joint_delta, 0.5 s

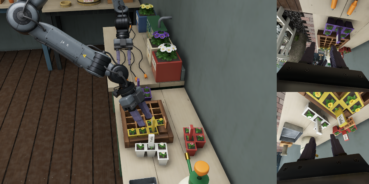R joints -36 39 1 98 -2 -33 58, 319 -502 968, 52 -26 -82, 44 90 0, 43. L joints -4 23 -67 99 -13 -34 3, 173 -106 978, 13 -66 -74, 98 19 0, 44. Torso joints 730. Camera 383 -1245 1669, -9 79 -61, 99 12 0

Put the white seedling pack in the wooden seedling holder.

R446608526441401715455500 L500500500499501500500500
